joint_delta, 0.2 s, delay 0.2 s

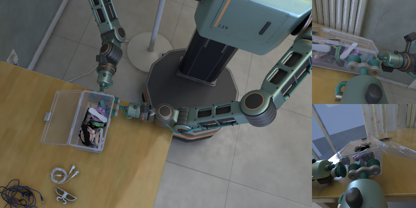R joints 155 108 -33 122 -50 9 47, 443 -398 45, 99 11 -8, 11 -99 0, 40. L joints 74 -19 46 62 -36 4 94, 456 -346 50, 11 -99 -8, -99 -11 0, 0. Torso joints 598. Camera 828 -226 1075, -39 3 -92, -27 95 14

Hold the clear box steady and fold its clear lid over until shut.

R457461499510473484514500 L503500499500504496503500
